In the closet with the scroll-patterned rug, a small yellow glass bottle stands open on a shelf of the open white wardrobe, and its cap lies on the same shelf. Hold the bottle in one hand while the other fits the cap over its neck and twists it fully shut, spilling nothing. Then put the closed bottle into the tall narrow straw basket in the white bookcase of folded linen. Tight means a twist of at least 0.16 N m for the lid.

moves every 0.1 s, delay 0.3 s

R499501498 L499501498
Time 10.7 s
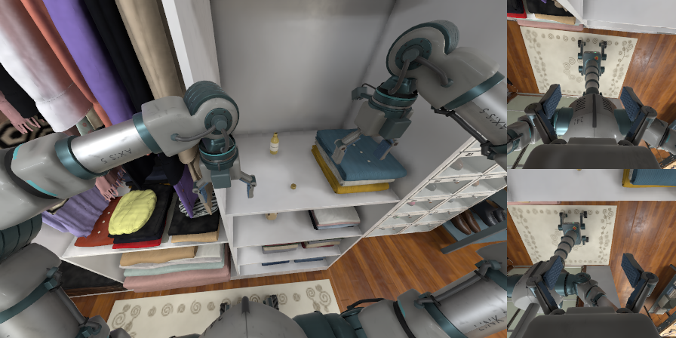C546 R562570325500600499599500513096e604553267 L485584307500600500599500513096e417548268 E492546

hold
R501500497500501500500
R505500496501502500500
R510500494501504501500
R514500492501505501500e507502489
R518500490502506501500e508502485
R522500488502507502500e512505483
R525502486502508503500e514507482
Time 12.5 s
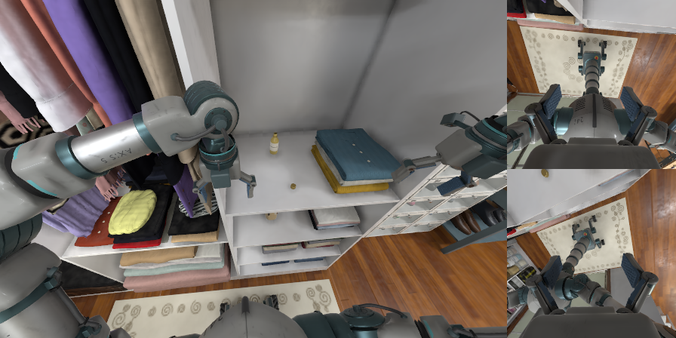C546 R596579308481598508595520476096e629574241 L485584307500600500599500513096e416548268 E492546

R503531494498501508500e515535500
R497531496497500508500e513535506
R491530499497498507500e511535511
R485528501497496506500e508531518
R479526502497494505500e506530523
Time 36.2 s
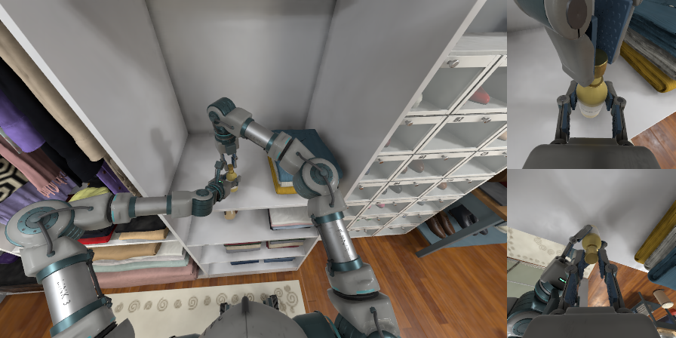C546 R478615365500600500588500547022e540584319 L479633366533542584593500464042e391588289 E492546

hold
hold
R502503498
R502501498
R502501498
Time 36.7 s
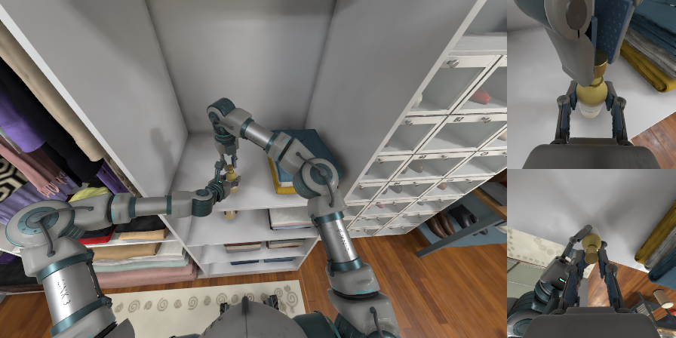C546 R478615365501600500588499547022e540584319 L479633366533542584593500464042e391588289 E492546

hold
R503503498
hold
hold
R502502498
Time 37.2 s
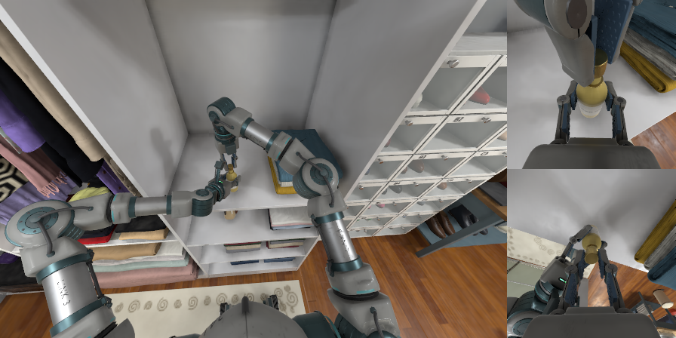C546 R478615365500600500588500547022e540584319 L479633366533542585593500464042e391588289 E492546

R501503498
R501503498
hold
hold
hold
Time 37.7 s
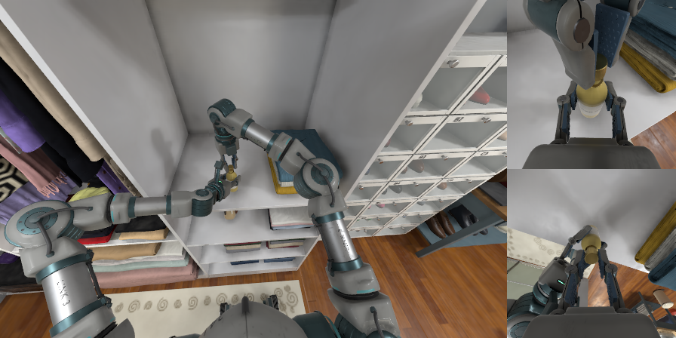C546 R478616365501600500588500547022e541584319 L479632366533542585593500464042e391588289 E492546

R502502498
R502504498
R502504499500512500500
R502503499500532501500
R501502498500546500500
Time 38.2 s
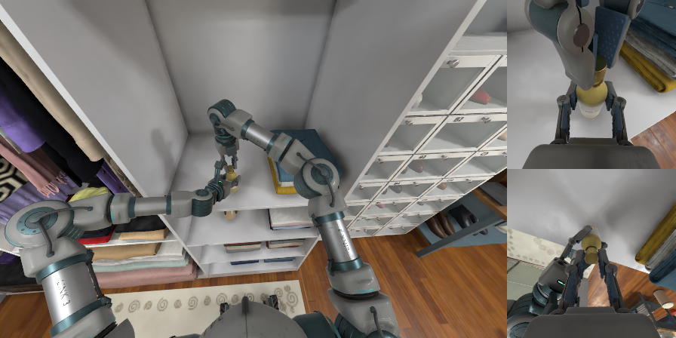C546 R478616365500600500588500547022e541584319 L479632366533542585593500464042e391588289 E492546

R501502498500550500500
R501501497501551500500
R502501498501551501500
R502502498500551501500
R502502498500552501500
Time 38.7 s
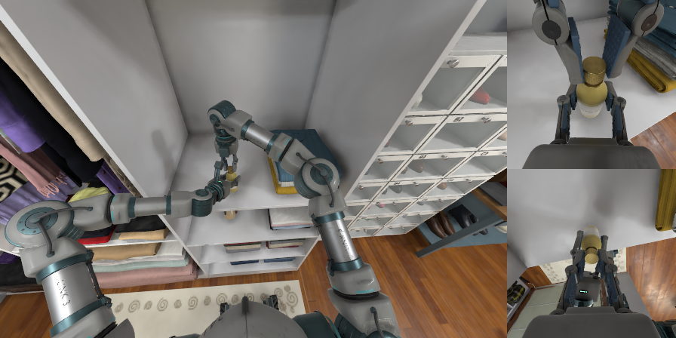C546 R478617365501600500595499469022e541583319 L479633366533542585593500464042e391588289 E492546

R501501498501551500500
R501501498501551500500
R501502498501551500500
R501502498501551501500
R502501499501551501500
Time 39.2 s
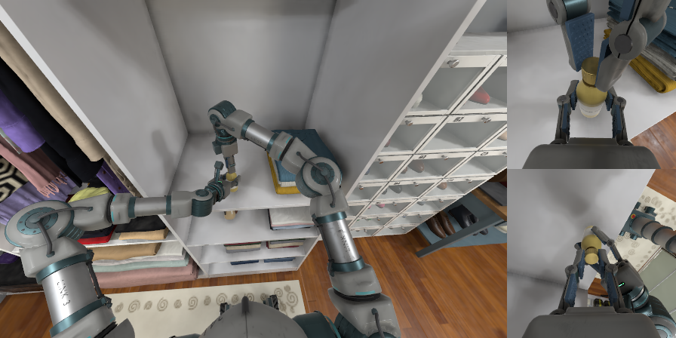C546 R478617365500600500527500404022e541582318 L479633366533542585593500464042e391588289 E492546

R502501499500551500500
R501501499501551500500
R501501498501551500500
R502502498501550500500
R502501498501550500500
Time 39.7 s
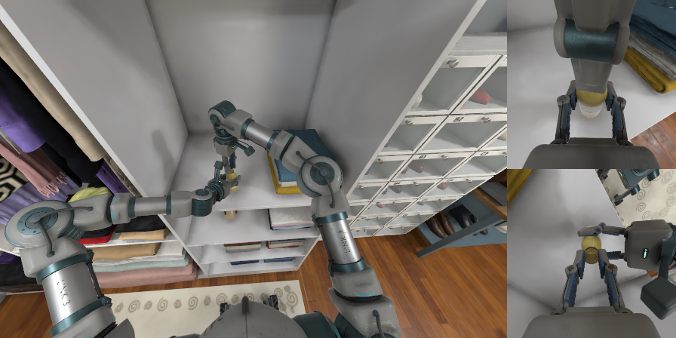C546 R478617365500600499435500424022e541580317 L479633366533542585593499464042e391588289 E492546

R502501499501551500500
R501501499501551500500
R501502499500551500500
R502501498500545500500
R502501498501533500500
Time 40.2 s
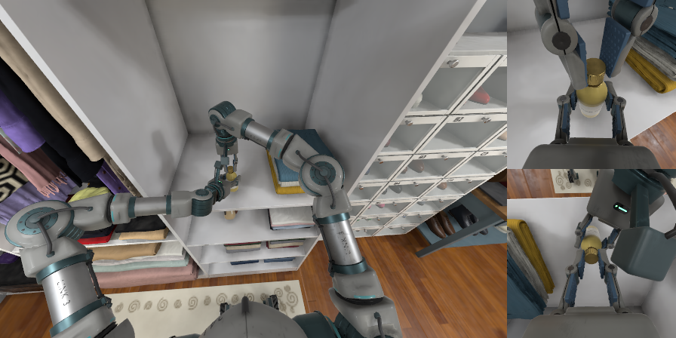C546 R478618365500600500401500511022e541577316 L479633366533542584593499464042e391588289 E492546

R502502498500524500500
R502502499500522499500
R502502499500522499500
R501501498500522500500
R502501498500519500500
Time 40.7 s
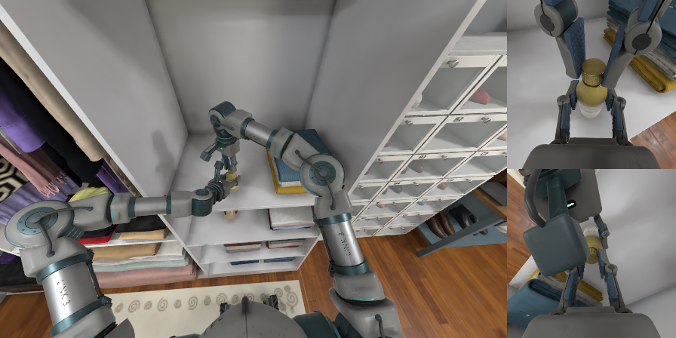C546 R478618365500600500426500567022e540576315 L479633366533542584593500464042e391588289 E492546

R502502498500513500500
R502501498500495500500 L501500499500500500500
R502500498500491500500 L501500499
R502501498
hold
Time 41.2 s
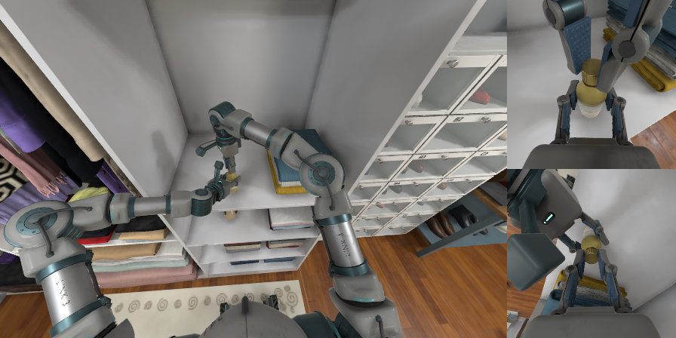C546 R478618365500600500442500582022e540575314 L479633366533542584593500463042e391588289 E492546

hold
E504499
E518497
E542492
E570487
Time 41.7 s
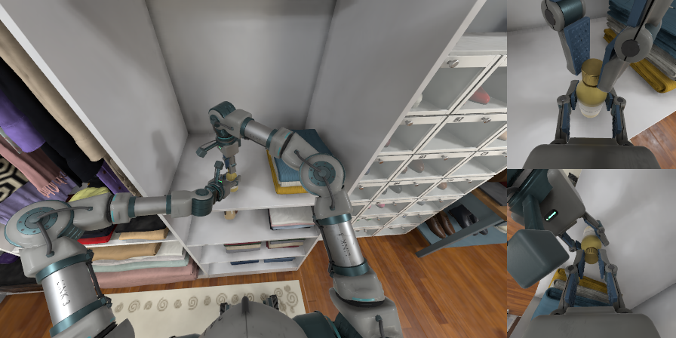C546 R478618365500600500441500580022e540575314 L479633366533542584593500464042e391588289 E493546

E599481
E624477
E643473
E657470
E665469
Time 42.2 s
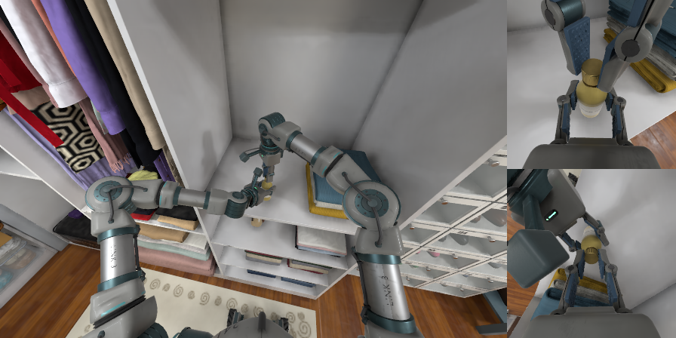C542 R533619362500600500477500597022e570577291 L534634363563542565572500430042e423590326 E516541

E666469
E658471
E644473
E624476
E599481
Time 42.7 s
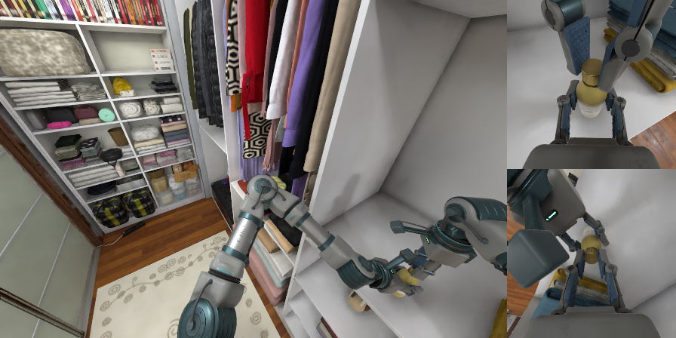C532 R625623286500600500560500580022e593580212 L626638286590542492491500400042e527593348 E566532

E570487
E540493
hold
hold
hold
